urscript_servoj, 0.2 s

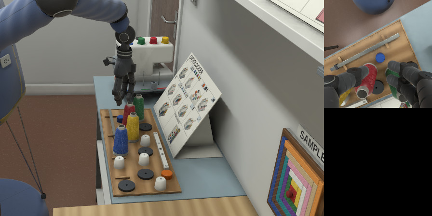R joints 130 29 -118 120 -67 26 106, 637 -104 118, 0 -1 -100, 31 95 -1, 36, tips 0 -30 176, 15 28 178, -15 29 178. Torso joints 470. Base. Camera 786 -1750 905, 1 90 -45, 100 3 8
servoj([2.2645, 0.5127, -2.0642, 2.1019, -1.1756, 0.4508, 1.8436])
rq_move(195)
set_thumb([0.000, -0.030, 0.176])
set_index([0.015, 0.028, 0.178])
set_middle([-0.015, 0.029, 0.178])
set_torso([0.470])
set_base([0.000, 0.000, 0.0000])

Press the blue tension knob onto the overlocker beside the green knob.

servoj([2.2144, 0.5107, -2.0844, 2.1242, -1.1366, 0.3813, 1.8266])
set_index([0.015, 0.029, 0.178])
set_base([0.000, 0.000, 0.0002])
